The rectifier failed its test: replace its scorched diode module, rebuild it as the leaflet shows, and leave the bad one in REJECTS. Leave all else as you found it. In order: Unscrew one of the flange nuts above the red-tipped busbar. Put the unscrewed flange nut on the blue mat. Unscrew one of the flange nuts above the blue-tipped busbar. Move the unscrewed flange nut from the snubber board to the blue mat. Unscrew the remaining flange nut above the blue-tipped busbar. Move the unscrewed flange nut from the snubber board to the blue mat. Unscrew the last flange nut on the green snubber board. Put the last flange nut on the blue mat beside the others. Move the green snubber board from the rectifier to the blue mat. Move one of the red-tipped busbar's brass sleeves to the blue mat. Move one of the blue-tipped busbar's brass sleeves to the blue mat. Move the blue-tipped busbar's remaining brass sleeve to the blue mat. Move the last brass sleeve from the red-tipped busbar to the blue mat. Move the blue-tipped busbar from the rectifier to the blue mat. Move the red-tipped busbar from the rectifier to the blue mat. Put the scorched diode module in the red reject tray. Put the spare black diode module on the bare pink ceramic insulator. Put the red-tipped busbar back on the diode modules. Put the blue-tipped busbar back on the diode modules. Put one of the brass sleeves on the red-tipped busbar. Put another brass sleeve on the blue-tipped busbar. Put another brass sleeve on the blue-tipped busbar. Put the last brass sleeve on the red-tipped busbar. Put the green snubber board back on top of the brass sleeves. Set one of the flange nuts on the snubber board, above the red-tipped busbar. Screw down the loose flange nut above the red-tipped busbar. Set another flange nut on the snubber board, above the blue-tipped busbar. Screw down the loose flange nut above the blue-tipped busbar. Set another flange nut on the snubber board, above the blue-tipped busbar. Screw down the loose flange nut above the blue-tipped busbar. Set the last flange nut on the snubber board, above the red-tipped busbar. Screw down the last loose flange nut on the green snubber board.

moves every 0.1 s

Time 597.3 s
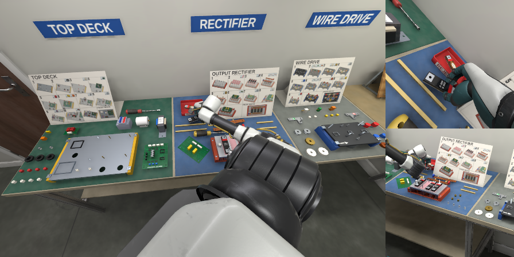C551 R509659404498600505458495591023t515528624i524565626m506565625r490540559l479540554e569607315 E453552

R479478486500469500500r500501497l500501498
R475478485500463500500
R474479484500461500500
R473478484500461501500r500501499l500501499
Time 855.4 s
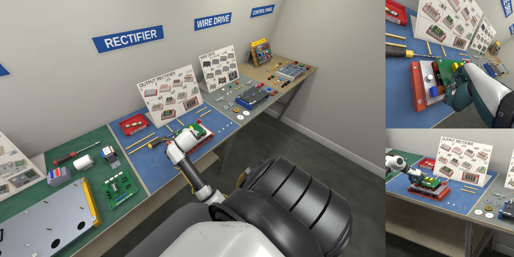C547 R494654366501600509502491600006t518533606i518563608m506544571r490541563l478540557e533634272 E460548

Rt500496501m500500502r500500502
R499498498500493500500i500499500m500500502r500500502l501500502
R499497498500474500500m500500502r500500502
R499496499500458500500m500500502
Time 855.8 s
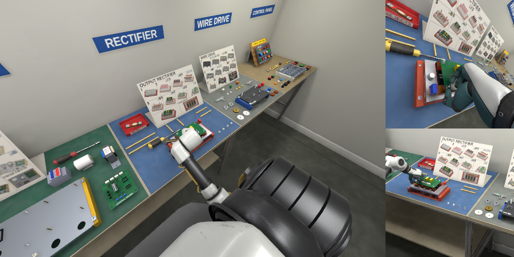C547 R494654366499600509479491597008t518530607i518562608m506544573r490541565l479540559e538634274 E460548

R499497500500453500500t499500500l500499501
R499497500500453501500t500502500
R497498500499454501500
R497498499499454501500
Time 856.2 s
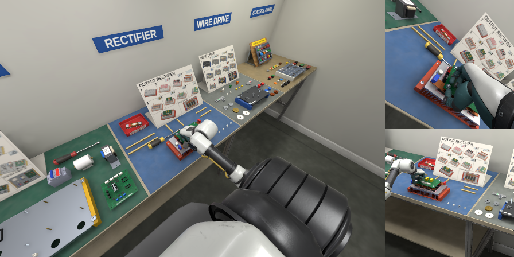C547 R492653366495600506423492564007t518531607i518562608m506544574r490541566l479539560e564625288 E460548

R496498499499454501500
R497498499499453501500
R497498500499452501500
R498498500499450501500
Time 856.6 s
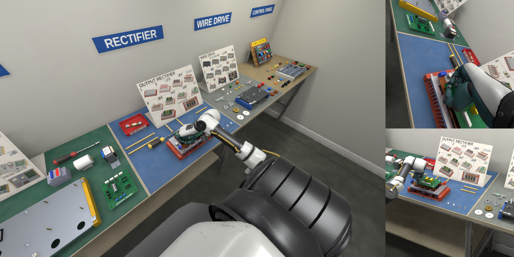C547 R492654366493600500400493502007t518531607i518562608m506544574r490541566l479539560e571614305 E460548

R497499499499447501500
R497499498499451501500
R497499498499469501500t499500500
R498499499500488501500
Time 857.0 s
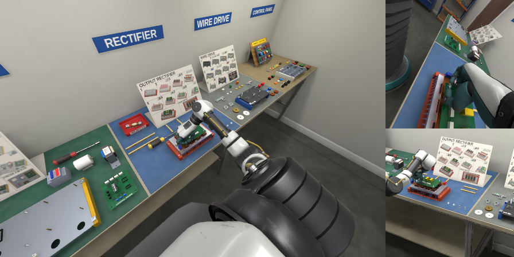C547 R492654365493600496414492450006t518532606i518562608m506544574r490541566l479539560e556614315 E460548

hold
R500499498500499500500
hold
hold
Rt501504500i501495500
